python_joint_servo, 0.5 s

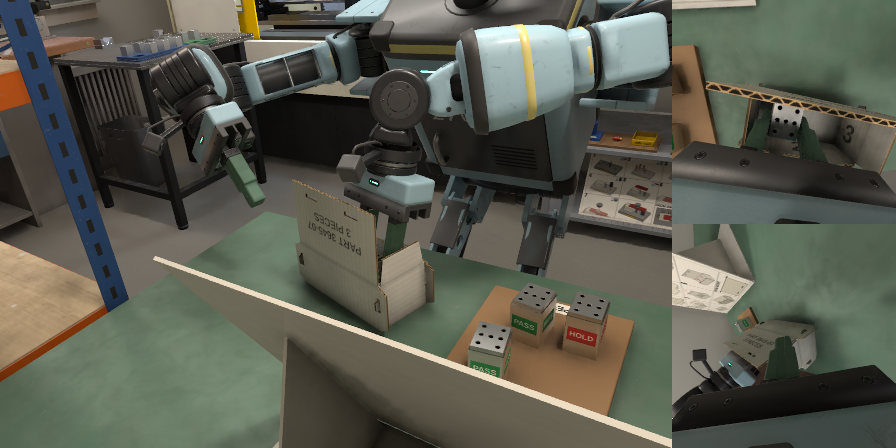R joints 114 39 -64 85 104 -71 57, 630 -123 141, 18 68 -71, -19 -68 -71, 0. L joints 140 19 -106 86 -85 71 -132, 608 58 74, 24 -8 -97, -30 -95 1, 35. Torso joints 297. Base. Camera 1111 377 445, -71 -53 -47, -56 82 -9
right.servo_j([1.985, 0.677, -1.110, 1.477, 1.811, -1.233, 0.998])
right.gripper.move(0.000)
left.servo_j([2.446, 0.337, -1.842, 1.499, -1.478, 1.242, -2.297])
left.gripper.move(0.035)
torso.move(0.297)
base.move(0.000, 0.000, 0.000)

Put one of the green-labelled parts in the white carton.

right.servo_j([1.981, 0.676, -1.111, 1.476, 1.811, -1.231, 0.995])
right.gripper.move(0.001)
left.servo_j([2.398, 0.329, -1.879, 1.500, -1.521, 1.184, -2.278])
left.gripper.move(0.050)
torso.move(0.299)
